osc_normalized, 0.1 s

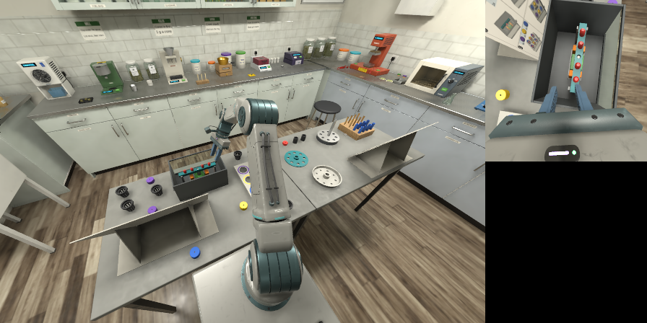R 639 -18 1025, -10 45 -89, 98 22 0, 35. Base. Camera -3 117 1623, 64 -30 -71, -42 -91 0

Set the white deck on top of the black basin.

[-0.067, -0.133, -0.018, -0.065, -0.027, 0.190, 0.37, 0.000, 0.000, 0.000]
